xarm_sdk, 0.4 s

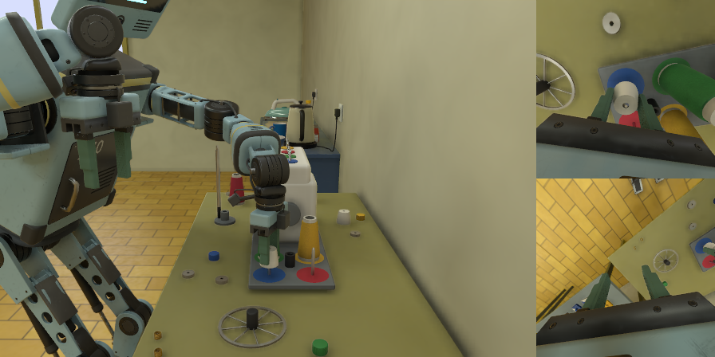R 402 -405 343, 0 0 -100, 19 98 0, 56. L 573 -62 69, 0 0 -100, 18 98 0, 41. Base. Camera 798 -966 517, -24 93 -27, 97 25 0
right.set_servo_cartesian([402.0, -404.5, 343.2, -179.9, -0.1, 168.8])
right.set_gripper_position(431)
left.set_servo_cartesian([573.3, -61.9, 69.4, 179.8, -0.2, 169.6])
left.set_gripper_position(316)
base.move(0.0, 0.0, 0.0)

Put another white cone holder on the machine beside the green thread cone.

right.set_servo_cartesian([402.0, -404.5, 343.3, -179.9, -0.1, 168.8])
left.set_servo_cartesian([573.4, -61.5, 41.7, 179.8, -0.1, 169.7])
left.set_gripper_position(239)
